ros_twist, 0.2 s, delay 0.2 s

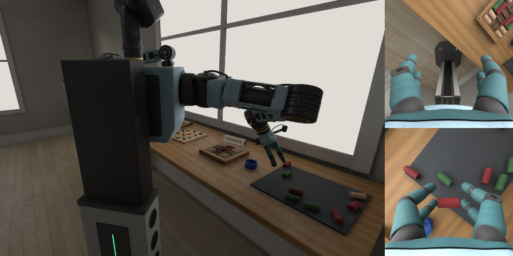R 279 -525 900, -1 -50 -87, -100 2 0, 45, tips 19 -30 131, 19 31 131, -19 31 131, -19 -31 131. L 370 -9 1122, 0 0 -100, 0 -100 0, 112, tips 19 66 131, 19 -66 131, -19 -66 131, -19 66 131. Base. Camera -580 -334 1283, 93 20 -29, 21 -98 0

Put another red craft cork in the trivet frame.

right_twist: {linear: {x: 0.123, y: 0.196, z: -0.003}, angular: {x: -0.02, y: 0.00, z: -0.47}}
right_gripper: {position: 0.045}
right_thumb: {thumb_x: 0.000, thumb_y: 0.000, thumb_z: 0.000}
right_index: {index_x: 0.000, index_y: 0.000, index_z: 0.000}
right_middle: {middle_x: 0.000, middle_y: 0.000, middle_z: 0.000}
right_ring: {ring_x: 0.000, ring_y: 0.000, ring_z: 0.000}
left_twist: {linear: {x: 0.000, y: 0.000, z: 0.000}, angular: {x: 0.00, y: 0.00, z: 0.00}}
left_gripper: {position: 0.112}
left_thumb: {thumb_x: 0.000, thumb_y: 0.000, thumb_z: 0.000}
left_index: {index_x: 0.000, index_y: 0.000, index_z: 0.000}
left_middle: {middle_x: 0.000, middle_y: 0.000, middle_z: 0.000}
left_ring: {ring_x: 0.000, ring_y: 0.000, ring_z: 0.000}
cmd_vel: {linear: {x: 0.000, y: 0.000}, angular: {z: 0.00}}
